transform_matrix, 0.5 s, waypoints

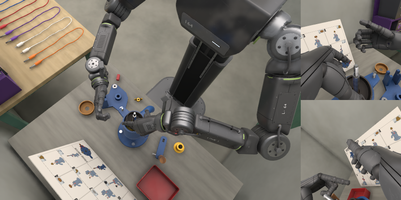R 485 -62 280, -13 99 0, 99 13 0, 0, tips 54 80 67, 20 68 88, 4 71 93, -11 65 89, -27 58 77. L 448 2 257, -16 -58 -80, -96 27 0, 60, tips 12 10 103, 12 -88 104, 6 -36 62, -8 -34 56, -18 -33 50. Base. Camera 616 144 962, -34 -20 -92, -68 73 9
right matrix: 0.002 0.991 -0.132 0.485 -0.004 0.132 0.991 -0.062 1.000 -0.001 0.005 0.280; gripper: 0.000; thumb: 0.054 0.080 0.067; index: 0.020 0.068 0.088; middle: 0.004 0.071 0.093; ring: -0.011 0.065 0.089; little: -0.027 0.058 0.077
left matrix: -0.213 -0.964 -0.159 0.448 -0.767 0.266 -0.584 0.002 0.605 -0.002 -0.796 0.257; gripper: 0.060; thumb: 0.012 0.010 0.103; index: 0.012 -0.088 0.104; middle: 0.006 -0.036 0.062; ring: -0.008 -0.034 0.056; little: -0.018 -0.033 0.050
base: 0.000 0.000 0.000

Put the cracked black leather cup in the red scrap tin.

right matrix: 0.002 0.991 -0.132 0.485 -0.004 0.132 0.991 -0.062 1.000 -0.002 0.004 0.280; thumb: 0.053 0.081 0.067
left matrix: 0.179 -0.965 0.190 0.444 -0.728 -0.260 -0.634 0.003 0.662 -0.024 -0.749 0.246; index: 0.012 -0.089 0.104; middle: 0.005 -0.036 0.062; ring: -0.009 -0.034 0.056
